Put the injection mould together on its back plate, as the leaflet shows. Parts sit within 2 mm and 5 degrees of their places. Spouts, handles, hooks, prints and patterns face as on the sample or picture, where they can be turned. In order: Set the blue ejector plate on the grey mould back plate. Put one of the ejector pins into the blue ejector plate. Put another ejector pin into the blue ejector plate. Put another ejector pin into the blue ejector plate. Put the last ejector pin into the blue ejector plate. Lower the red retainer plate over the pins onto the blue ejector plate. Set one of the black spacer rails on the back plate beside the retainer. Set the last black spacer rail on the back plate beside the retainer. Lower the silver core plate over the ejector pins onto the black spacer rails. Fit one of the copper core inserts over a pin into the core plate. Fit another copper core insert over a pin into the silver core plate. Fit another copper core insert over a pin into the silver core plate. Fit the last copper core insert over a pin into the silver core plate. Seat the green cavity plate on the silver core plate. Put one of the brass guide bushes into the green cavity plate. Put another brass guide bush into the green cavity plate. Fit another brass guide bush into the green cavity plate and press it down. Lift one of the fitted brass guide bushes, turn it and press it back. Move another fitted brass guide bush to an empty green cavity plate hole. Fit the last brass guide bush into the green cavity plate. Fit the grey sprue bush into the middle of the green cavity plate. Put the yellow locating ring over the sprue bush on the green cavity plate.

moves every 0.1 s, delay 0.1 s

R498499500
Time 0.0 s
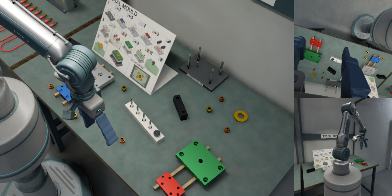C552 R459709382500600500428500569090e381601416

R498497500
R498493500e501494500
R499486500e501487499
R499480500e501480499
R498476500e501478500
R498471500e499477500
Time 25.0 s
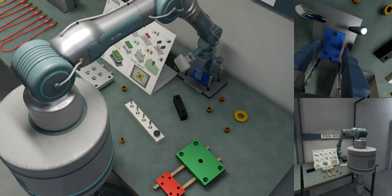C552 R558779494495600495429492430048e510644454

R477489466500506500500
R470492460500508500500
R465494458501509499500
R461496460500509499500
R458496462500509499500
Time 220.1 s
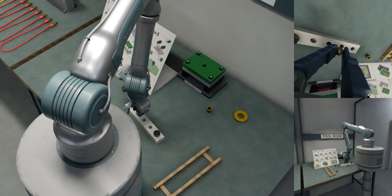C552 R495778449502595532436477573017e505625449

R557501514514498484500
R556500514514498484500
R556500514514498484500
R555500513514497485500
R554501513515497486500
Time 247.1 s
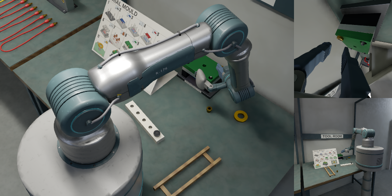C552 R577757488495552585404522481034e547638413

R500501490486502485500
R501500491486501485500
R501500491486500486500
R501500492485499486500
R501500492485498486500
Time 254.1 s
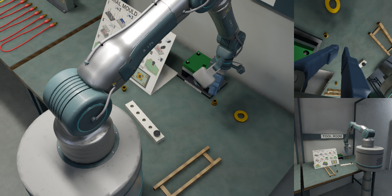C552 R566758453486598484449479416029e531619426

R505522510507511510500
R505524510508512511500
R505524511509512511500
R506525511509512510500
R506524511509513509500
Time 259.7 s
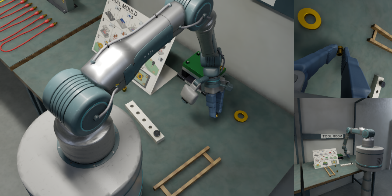C552 R569781440517586452428478434016e526642439

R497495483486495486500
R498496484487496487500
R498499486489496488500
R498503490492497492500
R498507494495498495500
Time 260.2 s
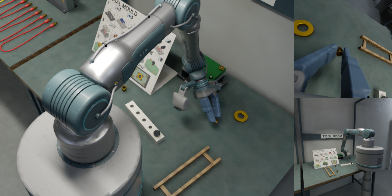C552 R569780433539568437429479433015e520649445

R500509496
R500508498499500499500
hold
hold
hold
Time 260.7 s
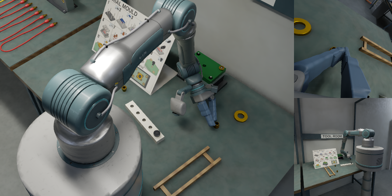C552 R568783432542564435428479433000e520654445

R502498498499499497529
R505497498497497493500
R508496498496495488500
R510494499495494485500
R510493498495493484500
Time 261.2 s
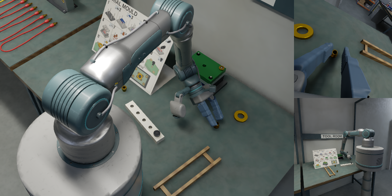C552 R572782432556552435430487430029e517658447

R510494498495493485500
R508495499496495488500
R505496499497497492500
R503497499498498496500
hold
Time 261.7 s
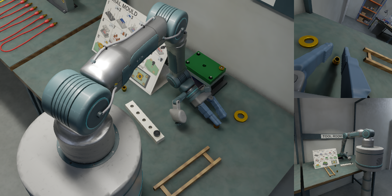C552 R575781432567539437434494425029e515665448

hold
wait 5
R500500498
R499502498
R499505497501500499500
R499507498
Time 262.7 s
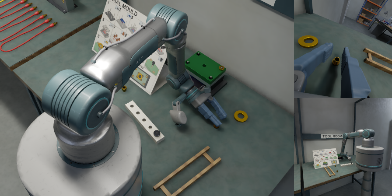C552 R575782431567539437434494425029e515666448

R500508498
R500508499
R500506500
R500504500
hold
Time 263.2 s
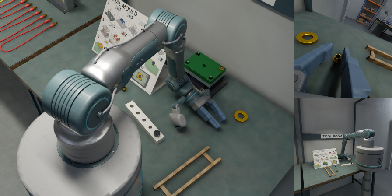C552 R575786431567539437434495425029e515670447

hold
hold
R499498499500500500484
hold
hold
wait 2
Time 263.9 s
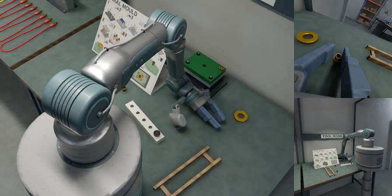C552 R575786431567539437434494425017e515670447

hold
R500499498500500500495
hold
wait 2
R499498499
R499496499
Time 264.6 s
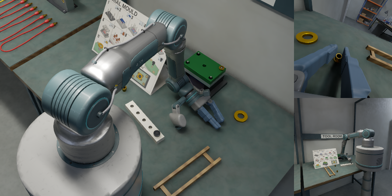C552 R575786431567539437434494425017e515670447

R500495499502500502500
R500496499504501505500
R500498499508501509500
R500501499511501512500
R500502499513502514500
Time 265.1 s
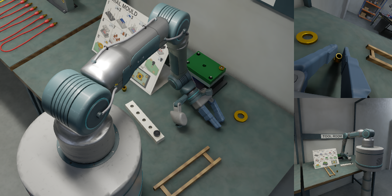C552 R575785431561554442434494425017e518661446

R499503499513502515500
R499502500513502515500
R498502499513502515500
R499502500513502515500
R498502500513502515500
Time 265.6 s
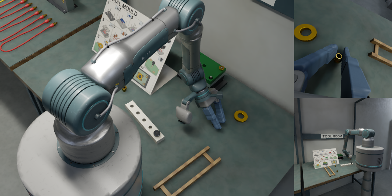C552 R575787432541579455433493426017e526647439

R498502500513502514500
R498501499514502514500
R498501500514502514500
R498501500514502515500
R498501500513502515500
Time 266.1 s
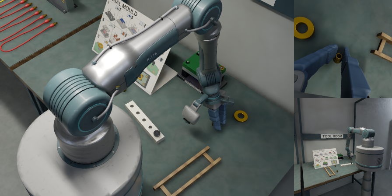C552 R574788432520594472432493427017e535638429

R498501500513502514500
R497501501514501514500
R497500501514501514500
R498500501512501512500
R498501501510501510500
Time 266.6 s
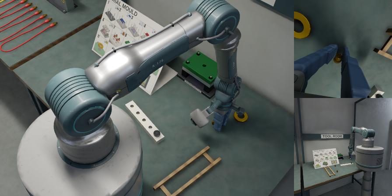C552 R574789432497600493432493427017e544637417

R498503502507501506500
R497503501
R497503500
R498501500
hold
